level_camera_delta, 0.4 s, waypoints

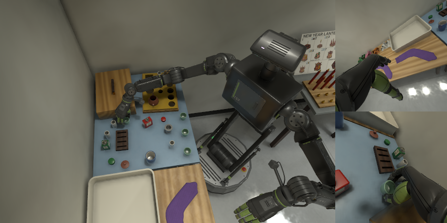R -271 1198 714, -1 100 0, -57 0 -82, 40, tips 15 18 124, 24 73 126, 6 72 126, -10 40 66, -21 39 60. L 317 893 141, 1 100 0, 94 -1 35, 96, tips 15 12 123, 21 -106 124, 4 -106 125, -13 -107 122, -28 -104 102. Base. Camera 1236, 0 84 54, 100 0 0

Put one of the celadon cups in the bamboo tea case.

R500500499499500499483t501516497i499491498m500493498r500500495l501501496 L499500500500500500500 B500500500
